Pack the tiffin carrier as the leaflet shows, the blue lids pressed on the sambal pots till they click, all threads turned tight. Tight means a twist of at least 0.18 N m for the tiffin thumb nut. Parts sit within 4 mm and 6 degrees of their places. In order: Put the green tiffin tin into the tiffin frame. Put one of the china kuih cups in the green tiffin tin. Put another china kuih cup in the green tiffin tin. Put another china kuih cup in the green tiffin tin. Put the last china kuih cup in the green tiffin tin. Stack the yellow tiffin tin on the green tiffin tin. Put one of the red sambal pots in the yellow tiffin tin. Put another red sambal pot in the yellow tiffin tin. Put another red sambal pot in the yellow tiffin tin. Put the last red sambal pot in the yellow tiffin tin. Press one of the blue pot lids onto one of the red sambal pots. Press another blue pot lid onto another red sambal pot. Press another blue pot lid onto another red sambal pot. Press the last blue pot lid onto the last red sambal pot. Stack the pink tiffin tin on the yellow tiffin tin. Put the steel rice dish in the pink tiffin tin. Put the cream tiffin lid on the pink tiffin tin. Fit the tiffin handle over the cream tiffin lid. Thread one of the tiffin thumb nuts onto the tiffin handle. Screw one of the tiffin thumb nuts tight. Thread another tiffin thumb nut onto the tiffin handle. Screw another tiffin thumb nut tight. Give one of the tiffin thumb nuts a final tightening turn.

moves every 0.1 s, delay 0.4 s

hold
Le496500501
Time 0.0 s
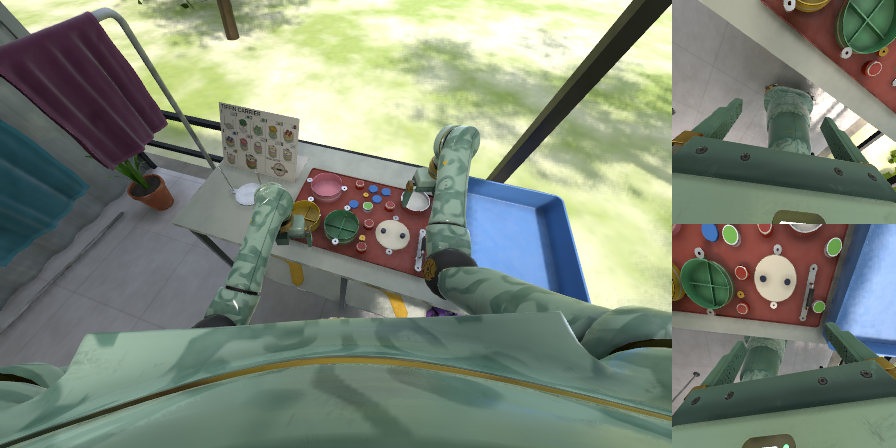C559 R567635352499600500600501504110e553595283 L467652326499600500600501505110e448606257 E497558

Le491500502
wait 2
R500499499
hold
L500499499
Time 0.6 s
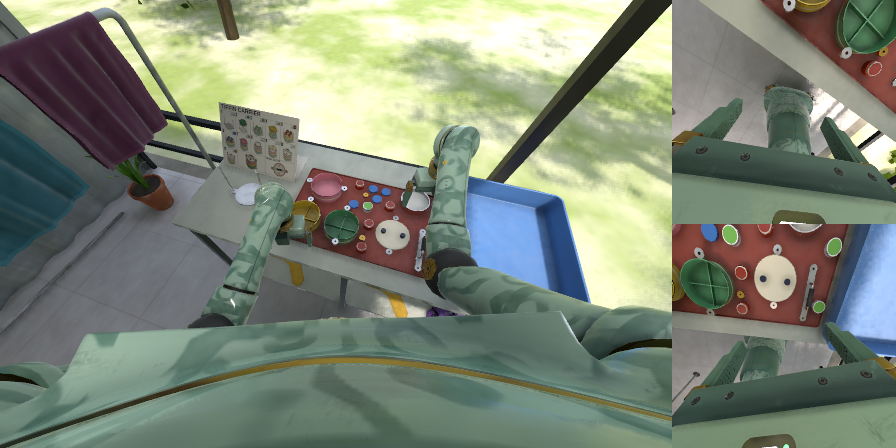C559 R567635352499600499600501504110e553594283 L467652326499600500600501505110e447606257 E497558

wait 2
B502501501
B504504504
B507506506
B510508508
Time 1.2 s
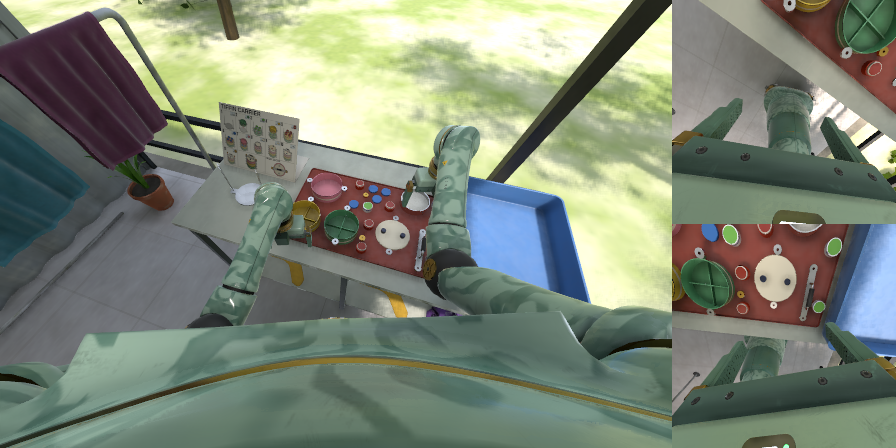C559 R567635352499600500600501504110e553595283 L467652326500600500600500505110e446606257 E497558

B513511510
B515513513
B517515515
B519517516
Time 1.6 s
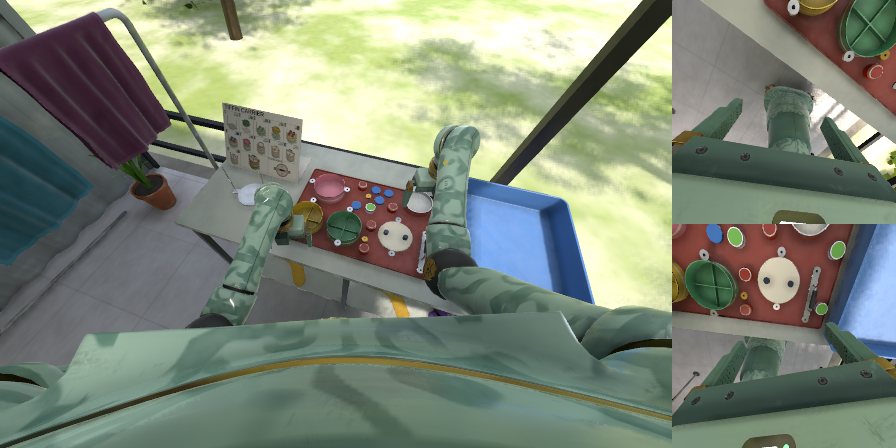C559 R567635352499600500600501504110e553595283 L467652326499600500600501505110e447606257 E497558

B522518518
B524520520
B525522521
B526523522
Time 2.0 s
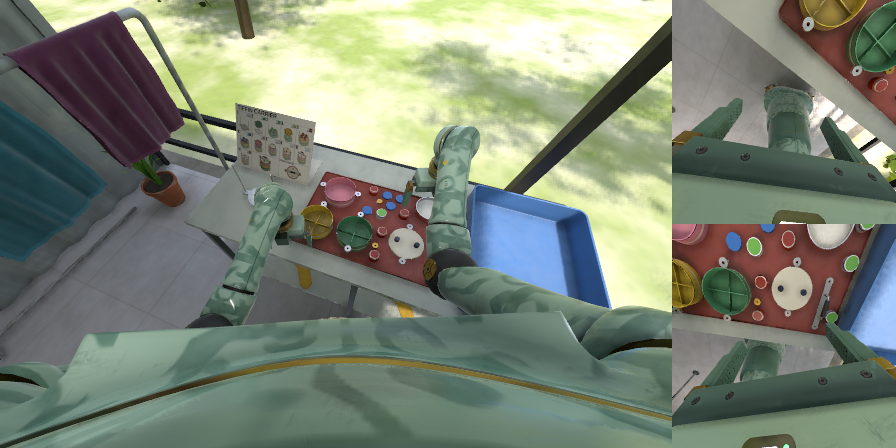C559 R567635352499600500600501504110e554595282 L467652326499600500600501505110e447606257 E497558

B528524524
B529525524
B529525525
B530526525
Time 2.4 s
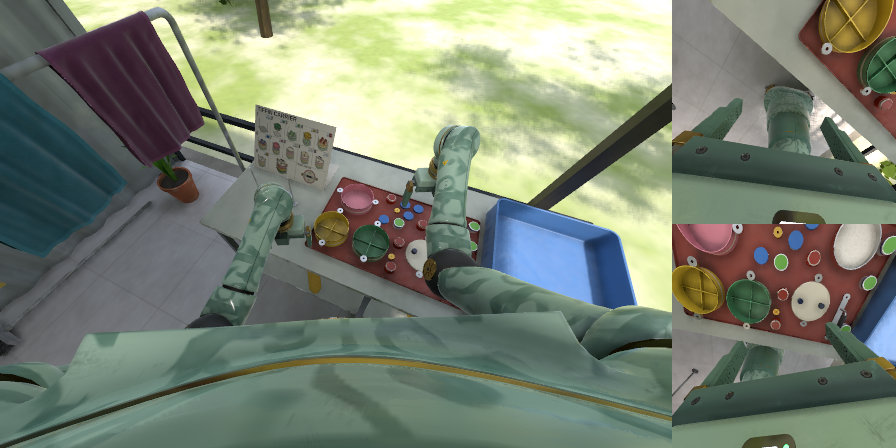C559 R567635352499600499600501504110e555595281 L467652326499600500600501505110e448606256 E497558

B530526526
B530526525
B530526525
B530526525
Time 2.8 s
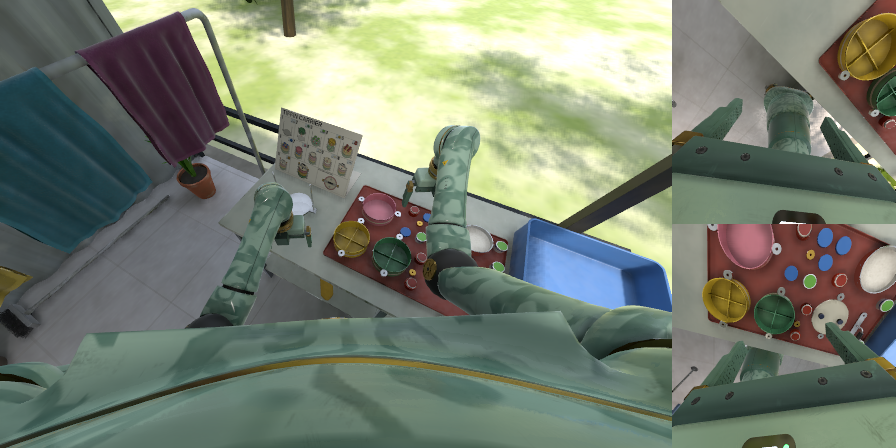C559 R567635352499600499600501504110e555595281 L467652326500600500600500505110e448606256 E497558

B529525525
B528524524
B526523522
B525522521
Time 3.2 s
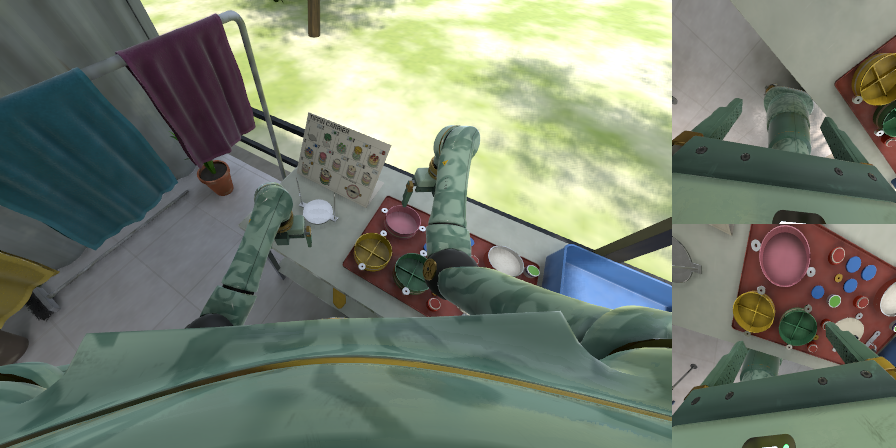C559 R567635352499600499600501504110e555595281 L467652326500600500600500505110e448606256 E497558

B524521520
B522518518
B519517516
B517515515
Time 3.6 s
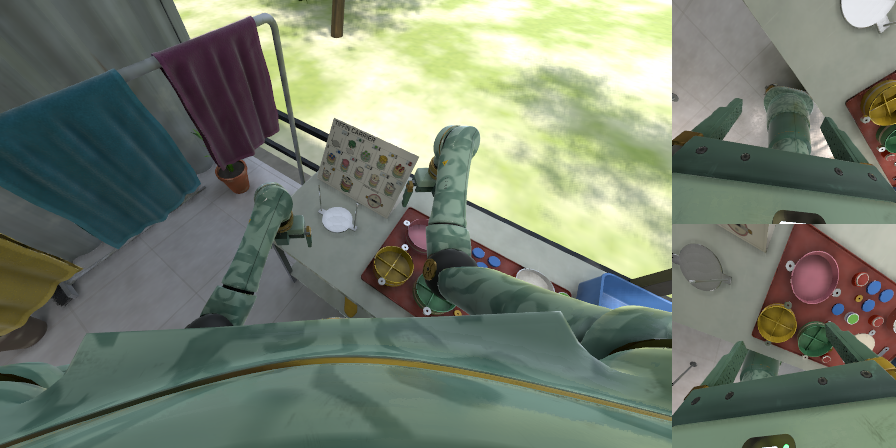C559 R567635352499600499600501504110e555595281 L467652326500600500600500505110e448606256 E497558

B515513513
B513511511
B511509509
B508506506
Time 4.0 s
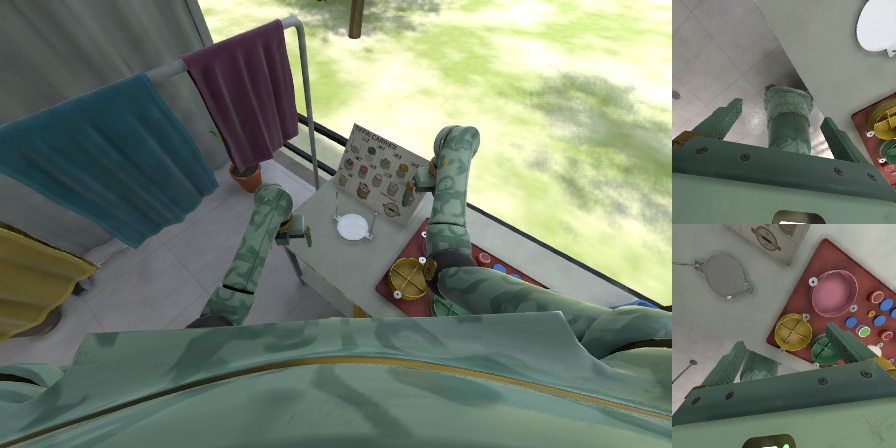C559 R567635352499600499600501504110e554595282 L467652325500600499600500505110e447606256 E497558

B505504504
hold
hold
hold
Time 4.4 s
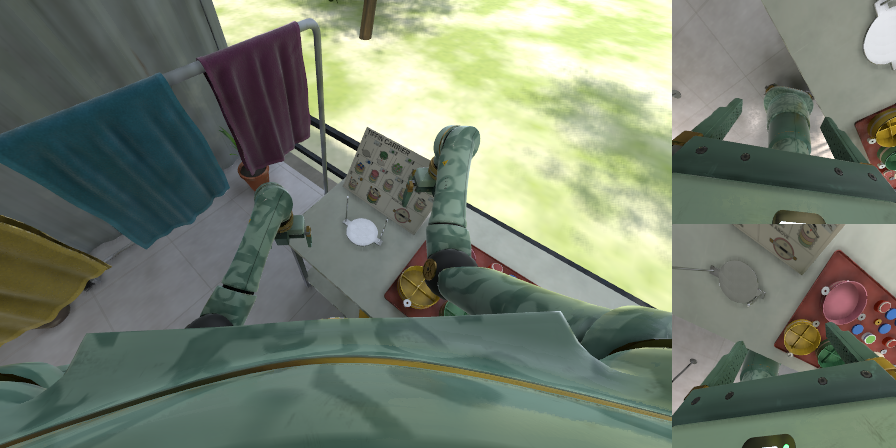C559 R567635352499600499600501504110e554595282 L467652326500600500600500505110e447606257 E498558

hold
hold
L497500498
L493499495
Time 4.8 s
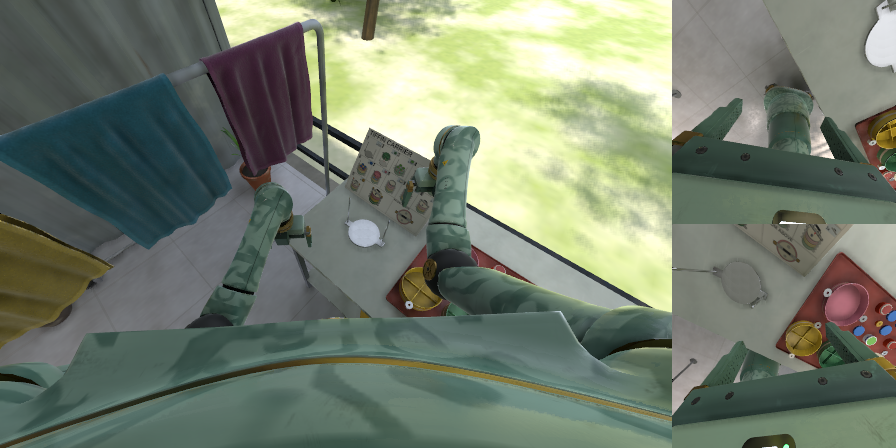C559 R567635352499600500600501504110e553595284 L467652326500600500600500505110e446606257 E497558

L487499492
L482500490
L478500487
L475500485
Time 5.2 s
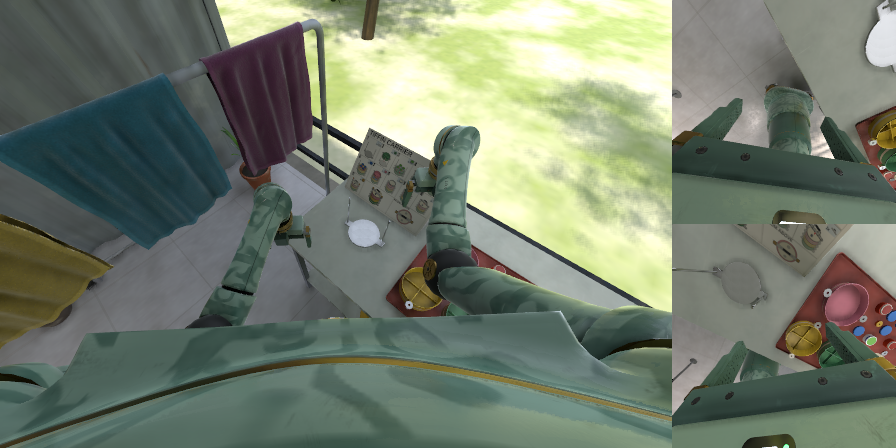C559 R567635352499600499600501504110e553595283 L466652325500600500600500505110e446606257 E497558

L473500484
L474500484
L476499486
L480499488
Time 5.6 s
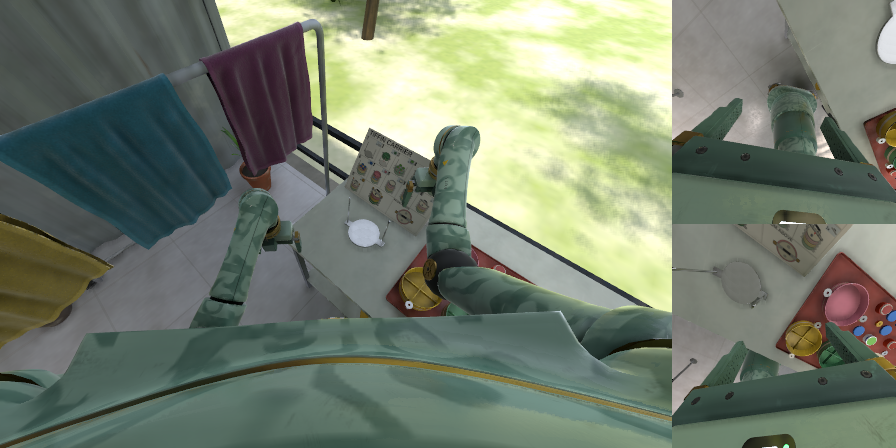C559 R567635352499600499600501504110e553595283 L458652320500600500600500505110e443607252 E497558

L485500491
L491500494
hold
hold
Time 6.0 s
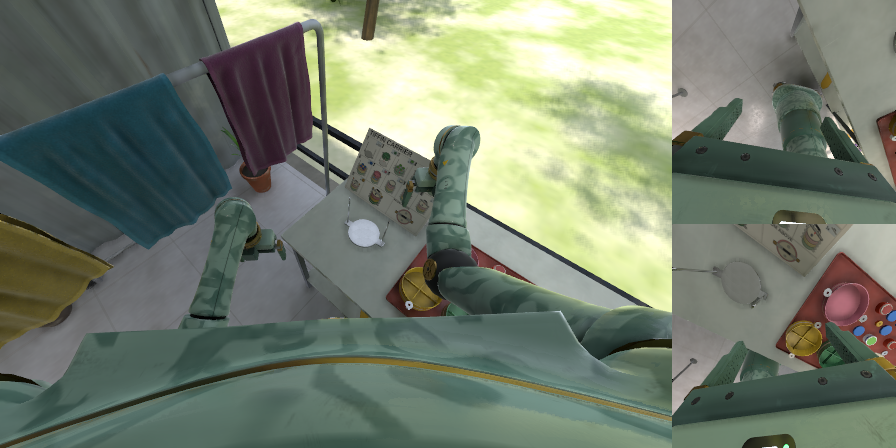C559 R567635352499600500600501504110e553595283 L447652314500600500600500505110e437609245 E497558

hold
hold
R502500500500499498500
R506501501501497495500
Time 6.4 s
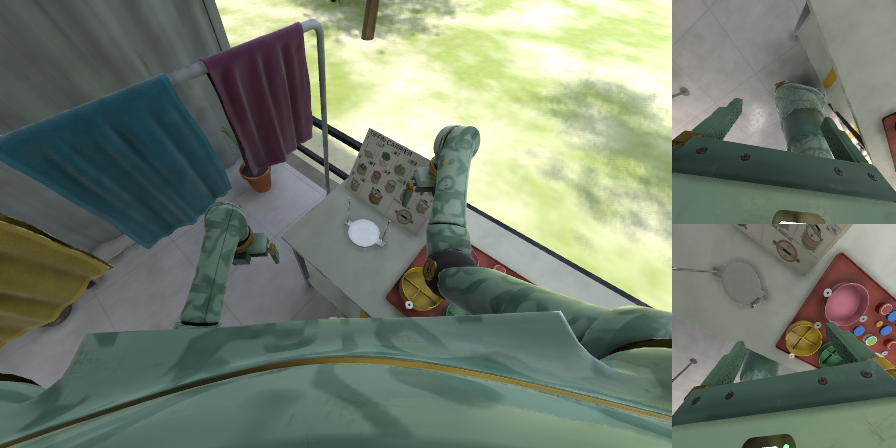C559 R567635352499600500600501504110e553595283 L444652312500600499600500505110e435609242 E497558

R511501501502495492500
R514501502503492490500
R517501504504490487500e505506493
R520499507505488483500e506507491
R520497509506485480500e505507490
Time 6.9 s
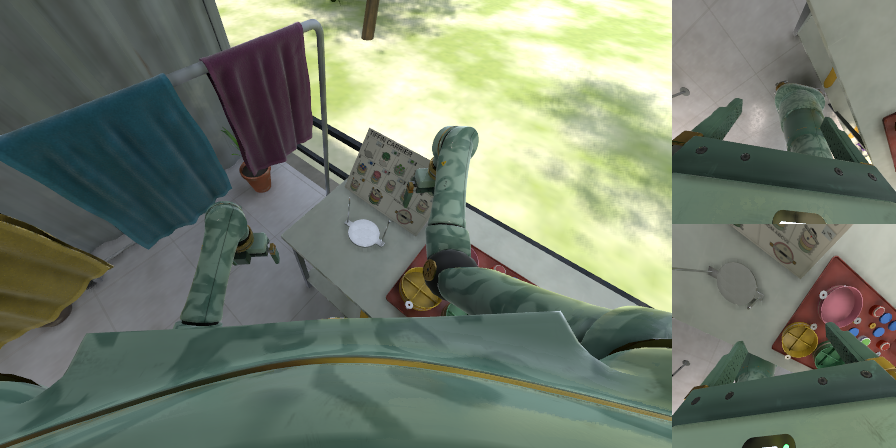C559 R569635352504600500600496507110e553595283 L444652312500600499600500505110e435609242 E497558

R520494511506483478500e505507488
R518491515507480476500e506508486
R513488518508477475500e507509485
R505485521509474473500
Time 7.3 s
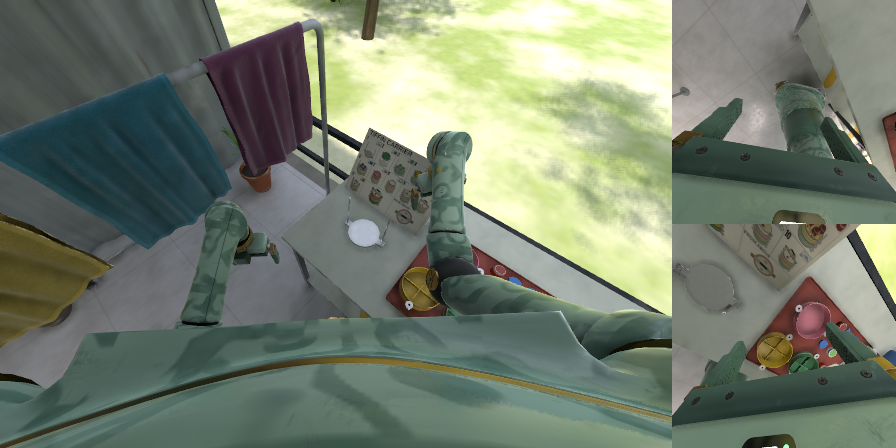C559 R576635355524597509594474522110e555597280 L444652312500600499600500505110e435609242 E497558

R495481523510472473500
R483478524511469472500
R469478524511465471500
R453477522511462471500e510509478
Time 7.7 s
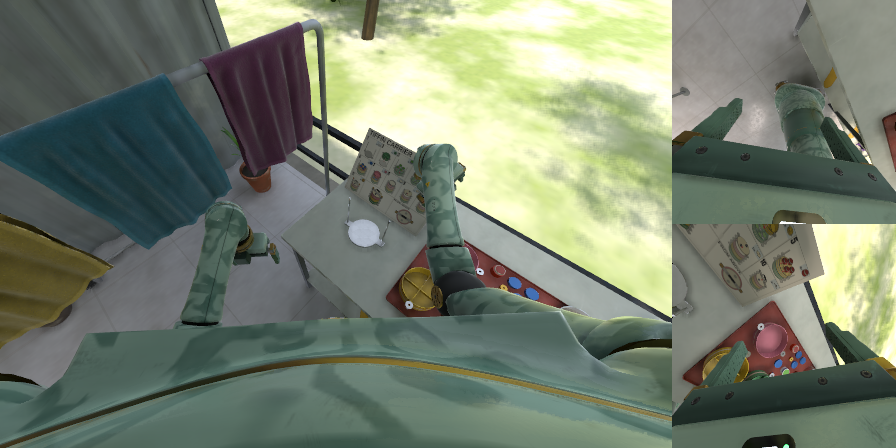C559 R583631362550581531568441544110e557600275 L444652312500600499600500505110e435609242 E497558

R435472522512458469500e510507482
R419462523514455464500e514502494
R402449526517451452500e519494512
R390438526521449438500
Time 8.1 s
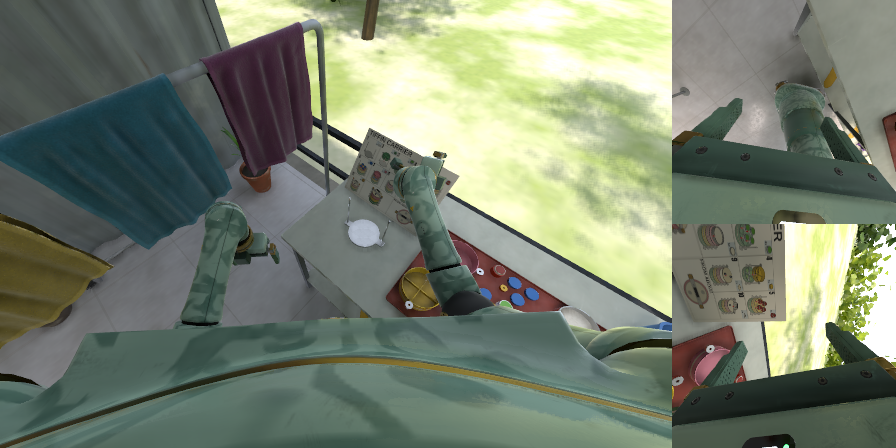C559 R574623372554550568513416552110e561604267 L444652312500600499600500505110e435609242 E497558

R388444516526451427500
R393462501531454421500
R409492486534457419500
R434522478536459418500
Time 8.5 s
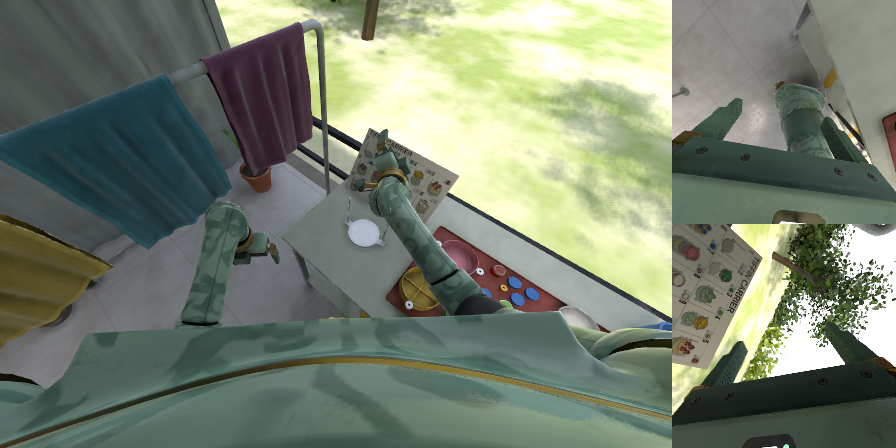C559 R537604383512509599434426515110e566605265 L444652312500600499600500505110e435609242 E497558

R466547477535461420500e528458538
R495562481530463426500e525457533
R514564485520466437500e515462527
R520556486511469449500e504469522
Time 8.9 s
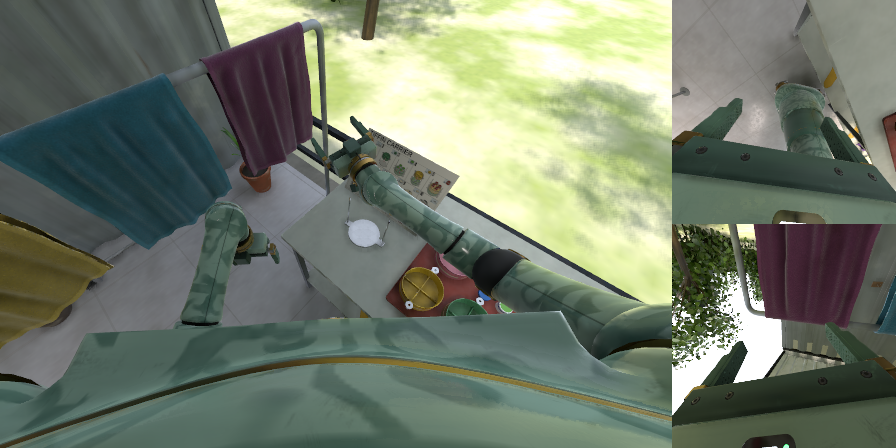C559 R495594381443493582422536449110e576594283 L444652312500600499600500505110e435609242 E497558

R523548487504473457500e496474520
R523538486499476463500e490476518 Le496499500
R527530488496479467500
R531522491495482470500
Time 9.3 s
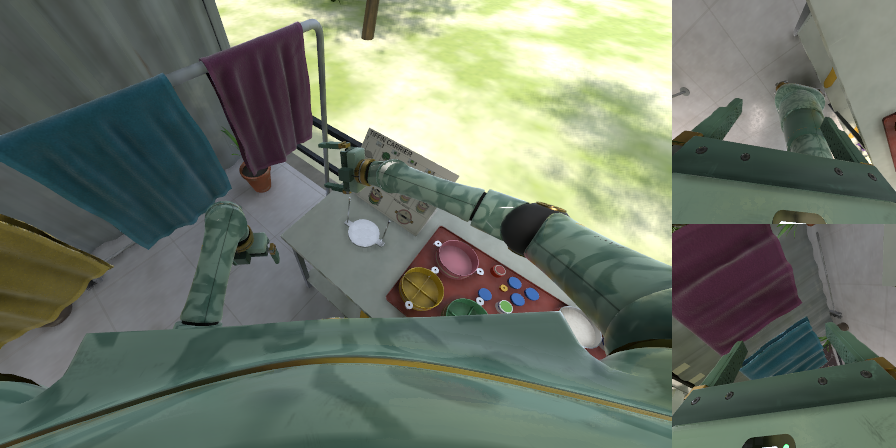C559 R492619373422540547521589459110e584577296 L444652312500600499600500505110e435609242 E497558

R535516494495483471500
R536509497496485473500
R536503499496487476500
R536499500496489478500
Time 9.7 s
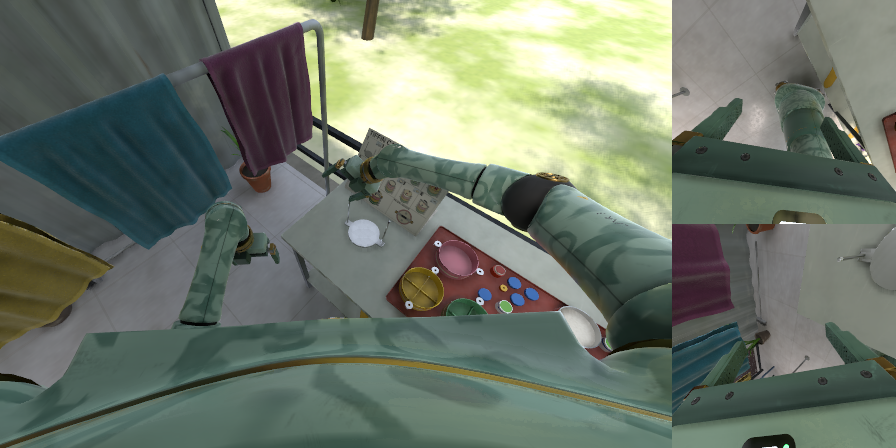C559 R504636367441578522574563476110e582568304 L444652312500600499600500505110e434609242 E497558

R534495502497491480500
R529493503498493483500e493485507
R525492503498494486500e493486506
R520492502498495489500
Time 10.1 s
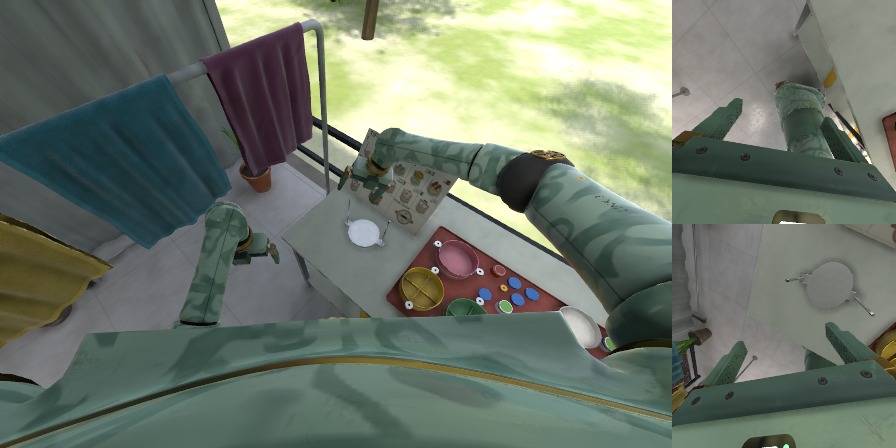C559 R519639366471595507595530491110e577561308 L444652312500600499600500505110e434609242 E497558

R514493501498496492500
R510496501499498495500
hold
R501499500500500499500
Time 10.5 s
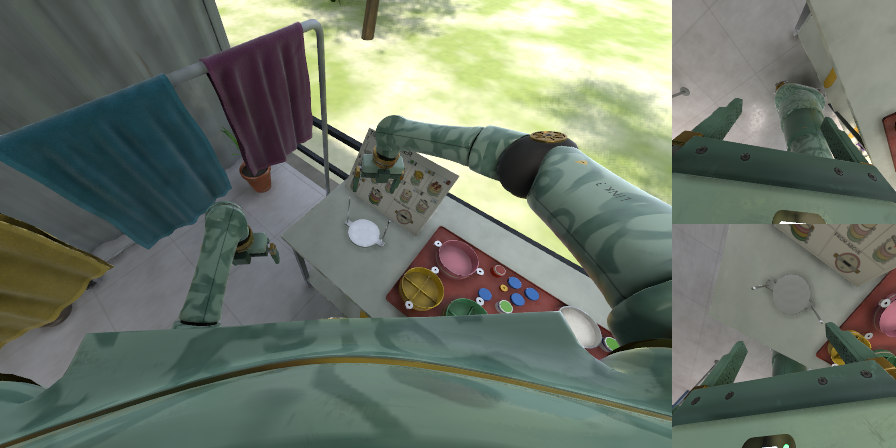C559 R532637367494600502600506502110e575555311 L444652312500600499600500505110e434609242 E497558

hold
hold
hold
hold
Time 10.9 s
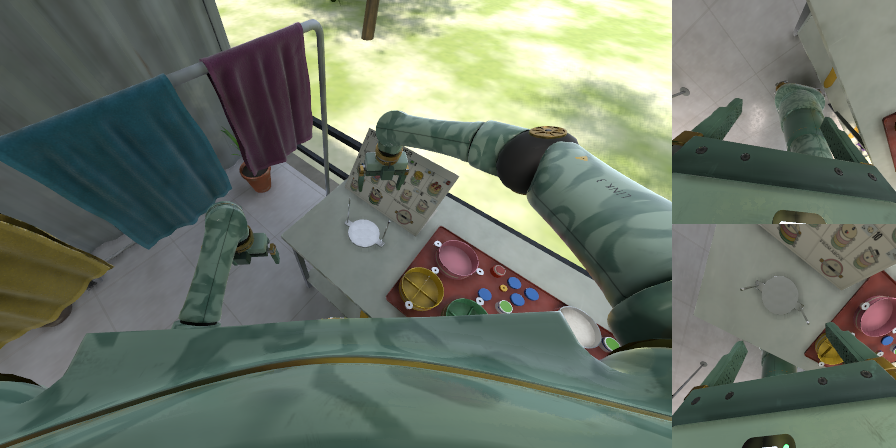C559 R535635367500600500600500504110e574554312 L444652312500600499600500505110e434609242 E497558

hold
L500501500
Re501501501 L500502500e500503500
L500503499e500505500
Re503502501 L500505499e500507499
Re504502501 L500507500e500507500
Re504503501 L500508500e500509500
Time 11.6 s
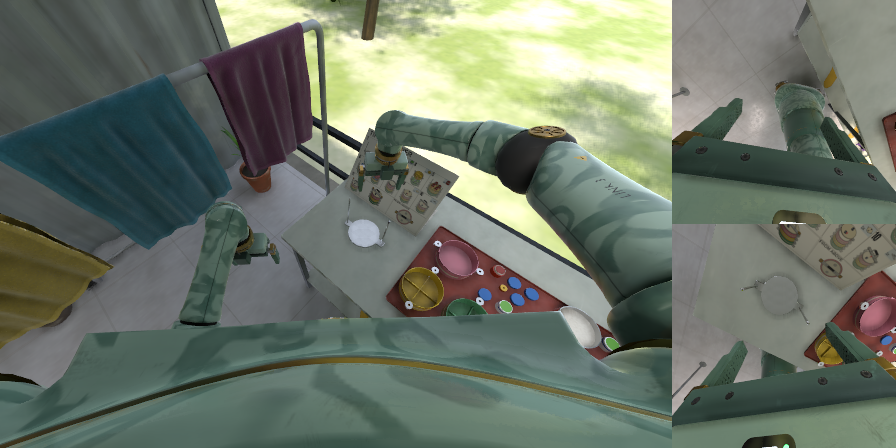C559 R535635368500600500600500504110e573554312 L444652312500600499600500505110e434609242 E497558

R500499499e504504501 L500509500e500510500
Re505505501 L500511499e500512499
R500498500e505505501 L500513499e501513499
Re505506502 L500514500e501515500
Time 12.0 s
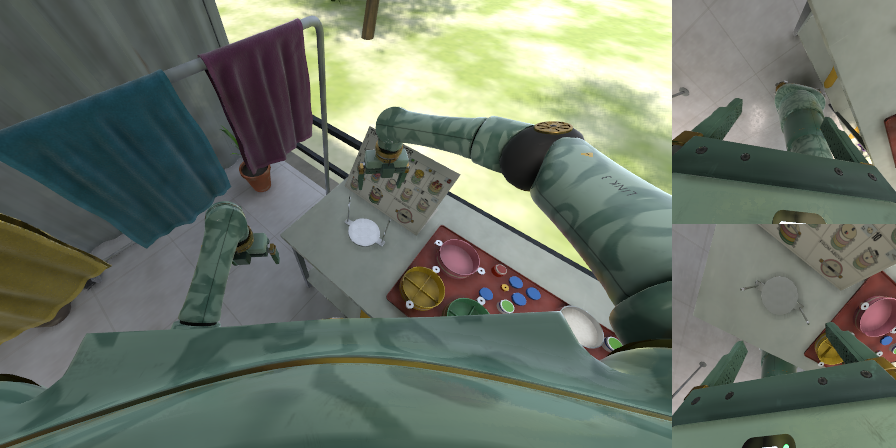C559 R535633367500600500600500505110e574552312 L444652312500600499600500505110e434609242 E497558

Re505506502 L500515500e500516500
Re505507502 L500516500e500517500
Re505508502 L500517500e500518500
Re506508502 L500518499e500520500
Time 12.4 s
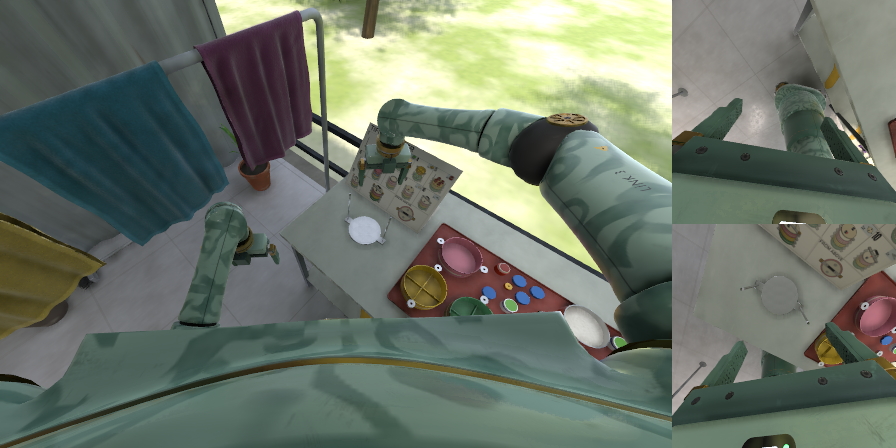C559 R535628367500600500600500504110e577549312 L444652312500600499600500505110e434609242 E497558

Re506508502 L500519499e500521500
Re505509502 L500520500e501521500
Re505509502 L500521500e500521500
Re505509502 L500522500e500521500
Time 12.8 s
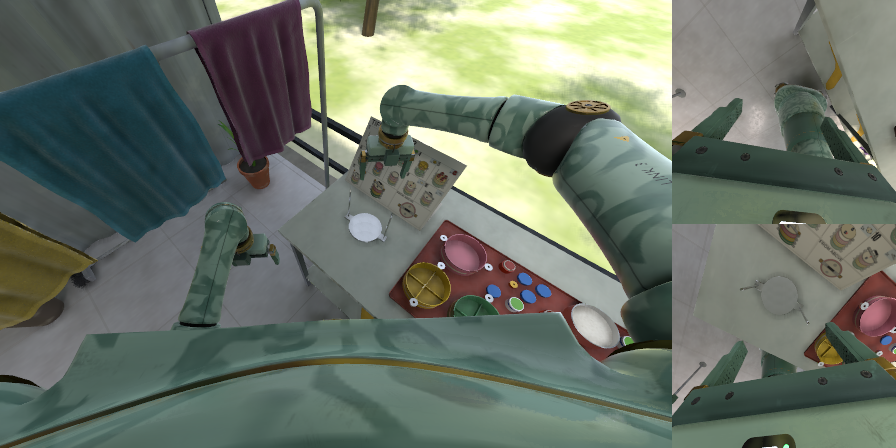C559 R535620367500600500600500505110e579545312 L444652312500600499600500505110e434609242 E497558

R500499499e505509501 L500523499e499521499
Re504509501 L500522499e499521499
Re504509502 L500523499e499521500
Re503509502 L500523500e499521500
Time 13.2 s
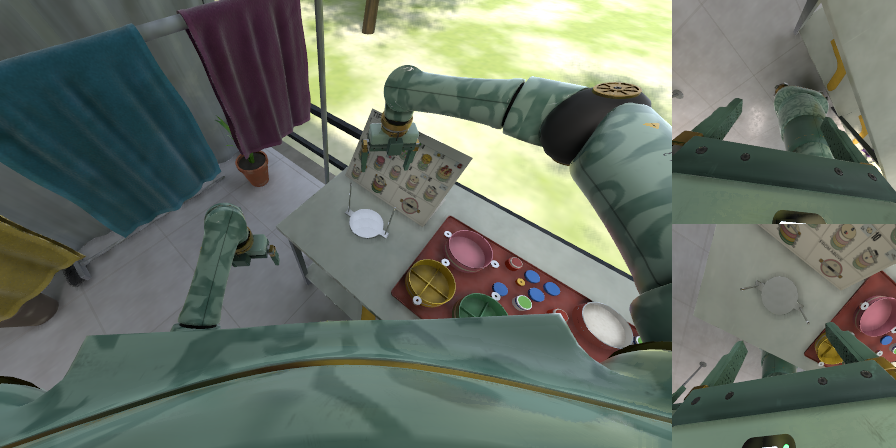C559 R535611366500600500600500505110e581540312 L444652311500600499600500505110e434609241 E497558

Re503509501 L500523500e498521500
Re503509501 L500522500e499521500
R500500499e503509501 L500519500e500521500
Re503509501 L500519499e501521500
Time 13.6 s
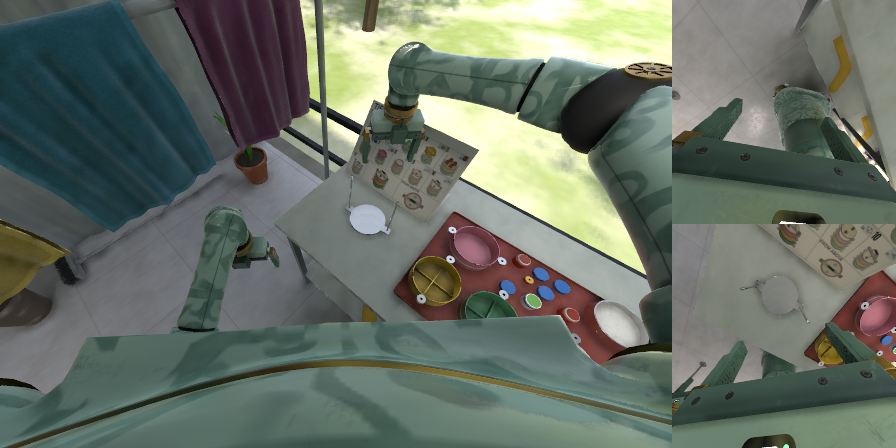C559 R535602365500600500600500505110e583535312 L444653310500600499600500505110e434609240 E497558

Re503509502 L500520499e500521500
Re502509502 L500521500e500521500
Re502509502 L500521500e500521500
Re502509502 L500519500e501521500
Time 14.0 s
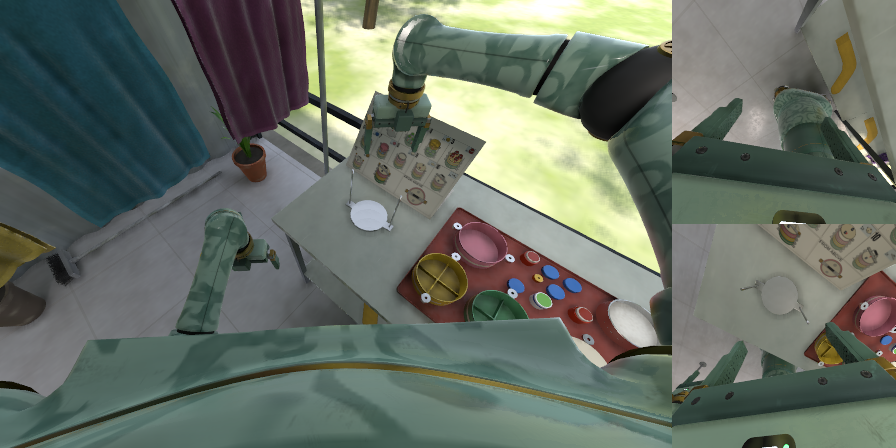C559 R535593364500600500600500505110e585529311 L444653309500600499600500505110e434609238 E497558

Re502509502 L501519500e500521500
Re502509502 L501519500e500521500
R500500499e502509502 L500519500e501521500
Re502509502 L500517499e502521500
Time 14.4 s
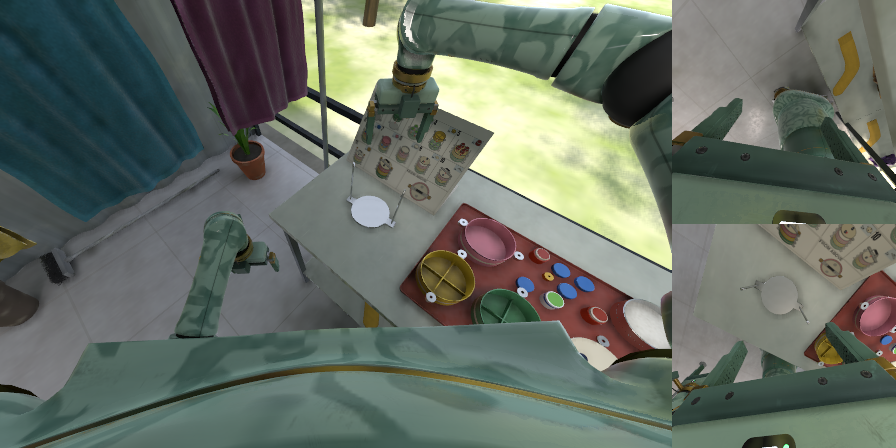C559 R535584362500600500600500505110e586524310 L444654307500600499600500505110e434609237 E497558

Re501509502 L500516499e502521500
R500500500e501509502 L500515500e502520501
Re501507501 L500514500e501516501
Re500506501 L499513500e500514500
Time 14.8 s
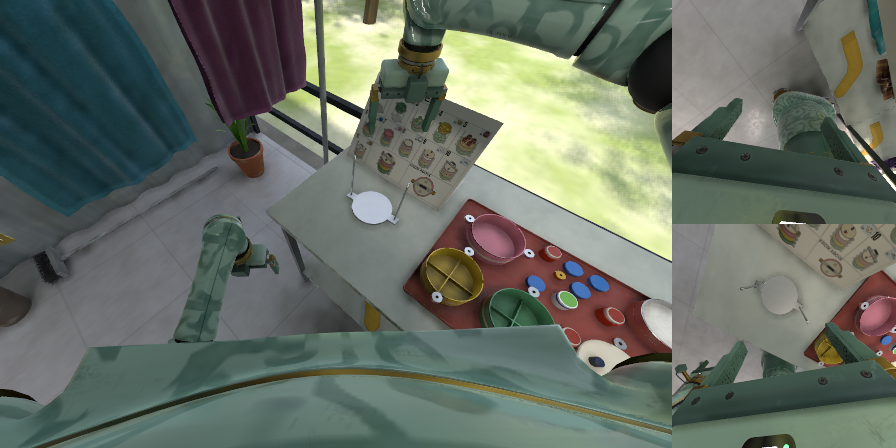C559 R535575360500600500600500505110e587519309 L444653305500600499600500505110e434610235 E497558

R500500499e500505501 L499511499e500512500
Re500505501 L500510500e500510500
Re500504501 L500509500e500508500
L500507500e499507500
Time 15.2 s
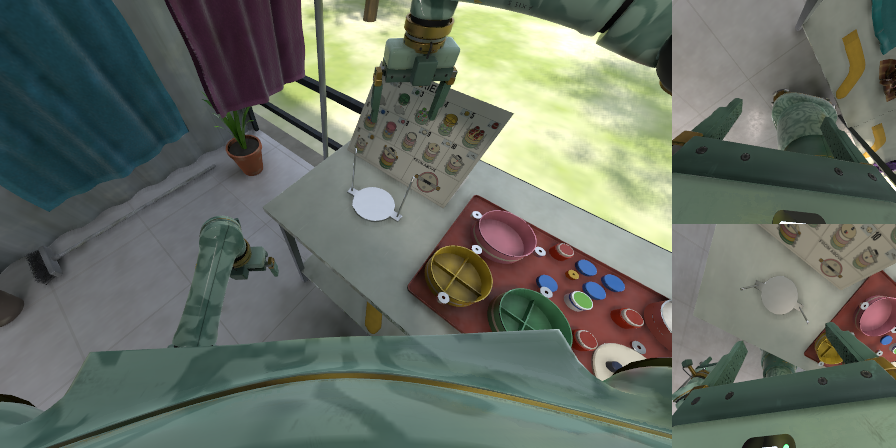C559 R536567358500600500600500505110e588515307 L444651302500600499600500505110e435610232 E497558

L500505499e499506500
R500501500 L500503500e500504500
hold
hold
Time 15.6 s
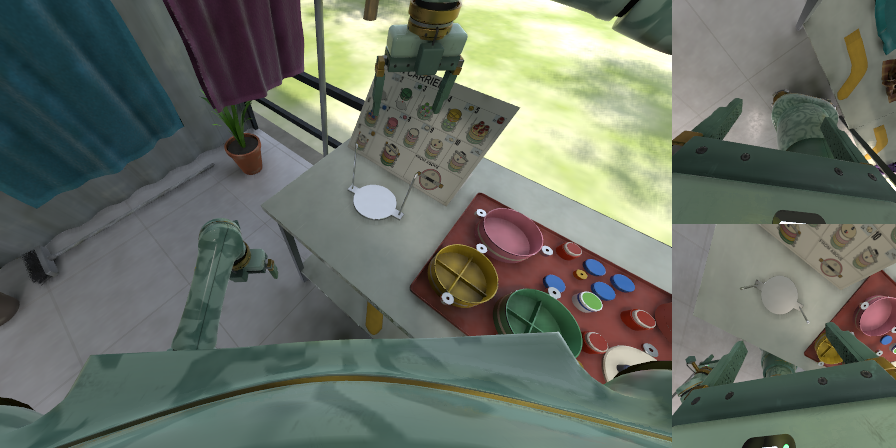C559 R536563356500600500600500505110e588512306 L444651301500600499600500505110e435610231 E497558

hold
R500500499 E494499
E472496
E440491
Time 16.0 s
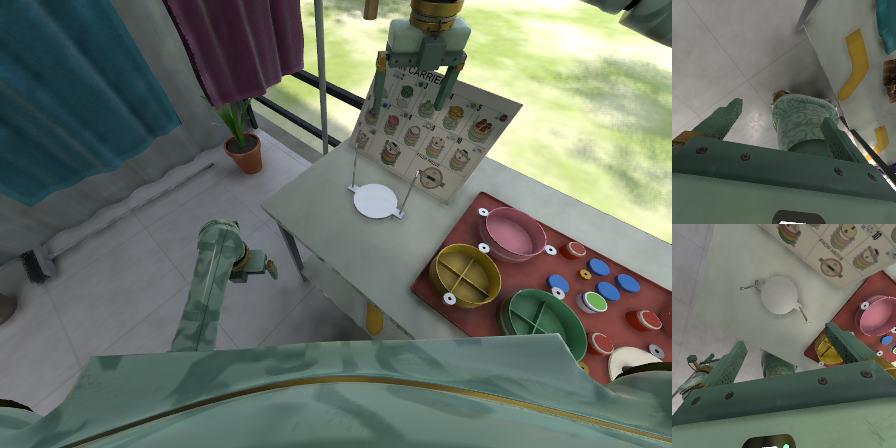C559 R536561356500600500600500505110e588511306 L444651300500600499600500505110e435610231 E497558

E406487
E382483
E373482
E381483
E404486
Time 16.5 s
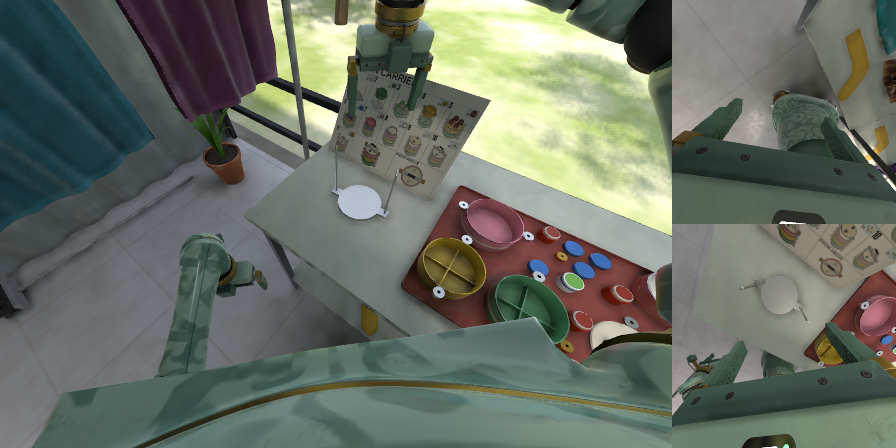C558 R517562359500600500598500519110e577512317 L435652291500600499598500519110e436610221 E489557

E439491
hold
hold
hold
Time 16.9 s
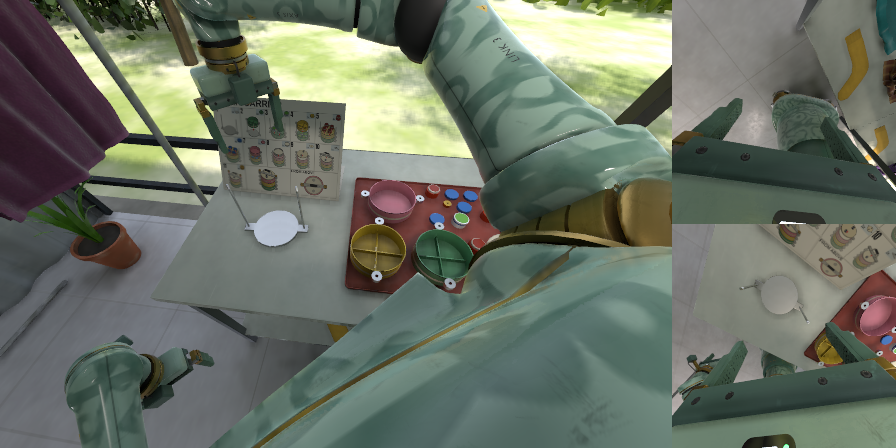C553 R452563349500600500576500565110e525513342 L415653249500600499575500566110e450612188 E459553

hold
hold
hold
R498494501500505500500
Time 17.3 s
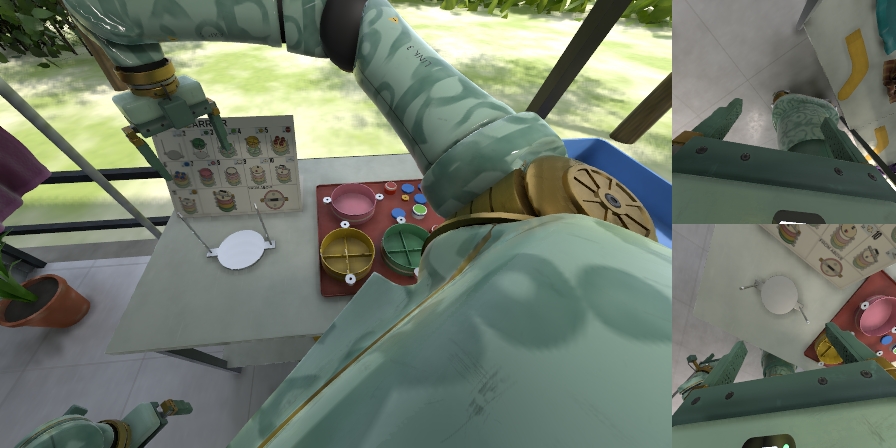C552 R435564340500600500565500576110e507514344 L413653235500600499564500576110e458612181 E450552

R497489502500510500500
R496490503500514500500
R495494505500516500500
R493499507500517501500
R493504508500517501500
R494512507500517500500
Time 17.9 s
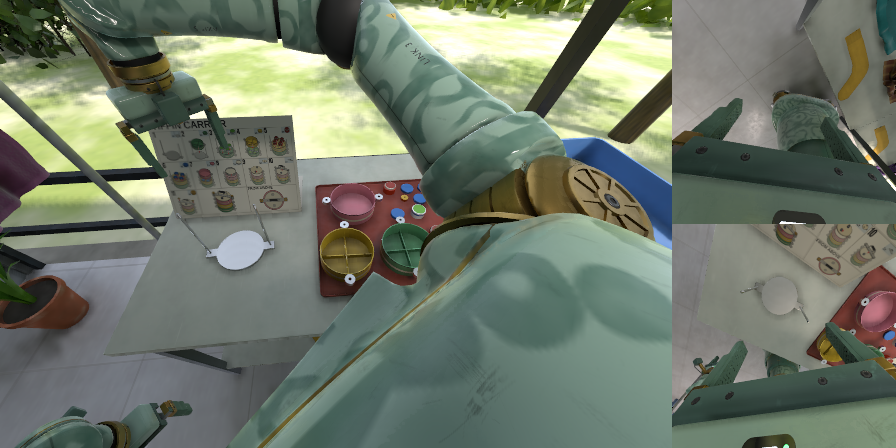C552 R434561340500600500570500572110e506512343 L413653235500600499564500577110e458612181 E450552

R496520507500517500500
R501531505500516500500
R505539503500515501500
R508544502500514501500
